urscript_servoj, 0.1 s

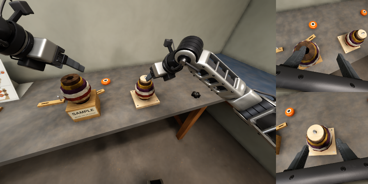R joints 56 38 -44 119 -131 93 39, 501 -132 197, 59 21 -78, 32 -95 -1, 72. L joints 67 52 -34 126 -109 99 37, 451 196 297, 60 -23 -77, -36 -93 0, 82. Torso joints 402. Base. Head -6 43. Camera 122 -8 460, 73 -8 -68, -10 -99 0
servoj([0.9829, 0.6605, -0.7697, 2.0734, -2.2936, 1.6168, 0.6843]) # right
rq_move(88) # right
servoj([1.1677, 0.8991, -0.5917, 2.1942, -1.9002, 1.7264, 0.6443]) # left
rq_move(65) # left
set_torso([0.402])
set_base([0.000, 0.000, 0.0000])
set_head([-0.1052, 0.7503])

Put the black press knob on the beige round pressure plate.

servoj([0.9557, 0.7440, -0.7248, 2.0150, -2.2018, 1.6347, 0.6522]) # right
